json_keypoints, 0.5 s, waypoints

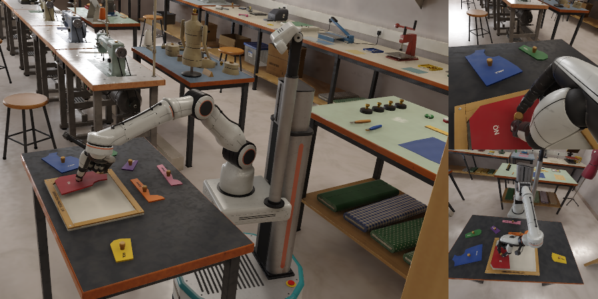R 720 70 855, 39 -26 -88, -44 -90 7, 4, tips 22 48 176, 23 83 177, 9 63 92, -15 60 82, -31 59 74. Base. Camera 754 1751 1711, -31 -86 -40, -95 30 8
{"arm": {"points": [672.7, 100.2, 961.3, 725.1, 80.4, 854.5, 714.6, 58.8, 856.1], "thumb": [21.6, 47.7, 175.7], "index": [22.6, 82.7, 177.4], "middle": [9.2, 63.3, 91.6], "ring": [-14.6, 59.6, 81.8], "little": [-31.0, 59.1, 74.0]}, "base": [0.0, 0.0, 0.000]}

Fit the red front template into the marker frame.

{"arm": {"points": [671.4, 101.2, 950.3, 724.6, 80.1, 844.3, 716.0, 62.1, 845.5], "thumb": [22.3, 51.6, 174.8], "index": [23.4, 79.2, 176.5], "middle": [9.1, 63.2, 91.4], "ring": [-14.8, 60.0, 81.7], "little": [-30.5, 59.0, 73.8]}, "base": [-0.1, 0.1, 0.000]}
